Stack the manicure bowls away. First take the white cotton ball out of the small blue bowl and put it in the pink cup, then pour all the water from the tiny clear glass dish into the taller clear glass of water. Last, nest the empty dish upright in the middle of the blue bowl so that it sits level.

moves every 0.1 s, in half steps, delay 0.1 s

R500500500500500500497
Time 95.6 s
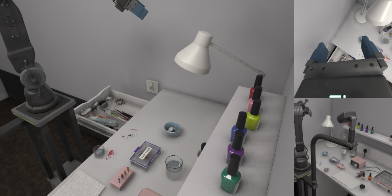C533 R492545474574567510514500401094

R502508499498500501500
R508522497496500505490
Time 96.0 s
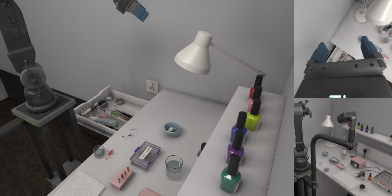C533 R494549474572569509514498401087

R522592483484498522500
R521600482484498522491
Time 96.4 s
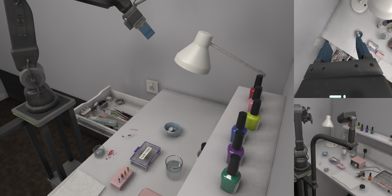C533 R498569470560580501516489402066

R512602473486496525500
R512600473490496523491
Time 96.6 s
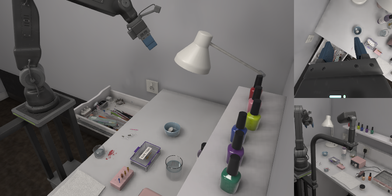C533 R499580467551586497518485403058

R512598473491498522500
R514596472493498520491
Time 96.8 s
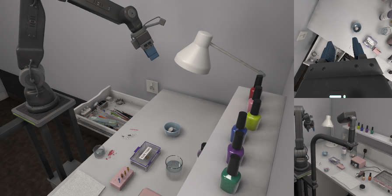C533 R501593464542590494522483404049

R516596471494498519500
R516598471496498518493
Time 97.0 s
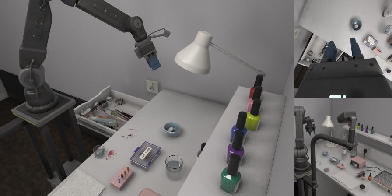C533 R502601461537593492523483404040

R517596470498500517500
R518592467501504514496
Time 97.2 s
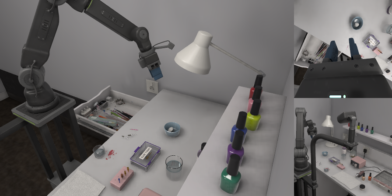C533 R504612458531595491525483405034

R521588462503510510500
R523584458506514508500
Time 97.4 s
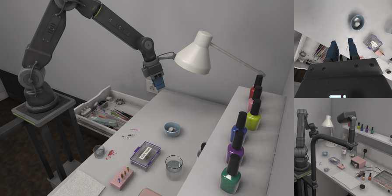C533 R506622454526596491524485404029

R528580454508518504500
R530576447510522500497
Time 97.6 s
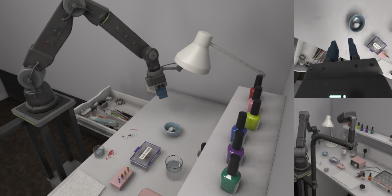C533 R509631449522597492518488402029

R531574444510526497500
R530572443512528496500
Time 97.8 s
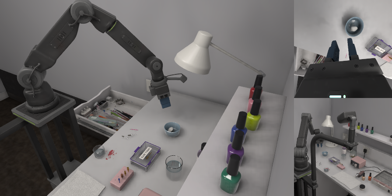C533 R512639444522597494510492401026

R523562448510526497500
R518550454508520497500
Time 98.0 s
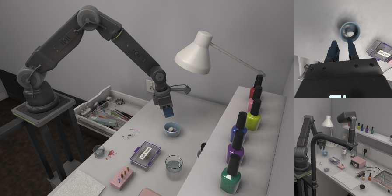C533 R515647438523597496499496400026

R513538468505514496500
R507526480503510498500
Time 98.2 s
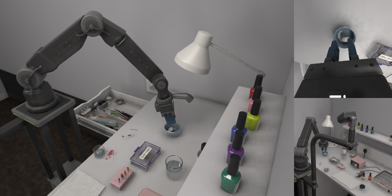C533 R517652433523597497492499400026

R503512488502506499500
hold
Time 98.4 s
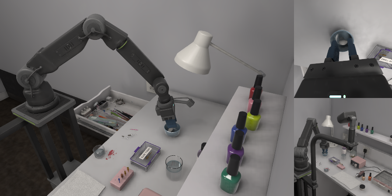C533 R517654431524597497489500401026

hold
R500500503500500500497
R500504503502502506497
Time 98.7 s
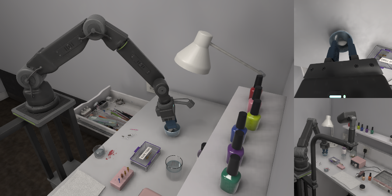C533 R517654431524597497489500401026

R500508503502504513500
R498514504503508520500
